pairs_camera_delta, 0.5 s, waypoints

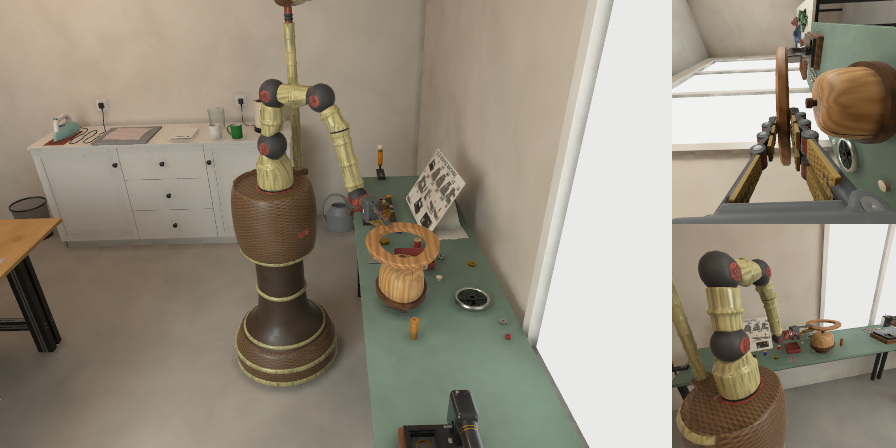R 182 9 1741, 33 43 -84, 3 88 47, 18. Base. Camera 1083, -3 -88 -48

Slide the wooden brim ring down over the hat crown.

position x=+4 y=+92 z=+44 rotation rx=-1.1 ry=+0.6 rz=-0.7 grip=-11
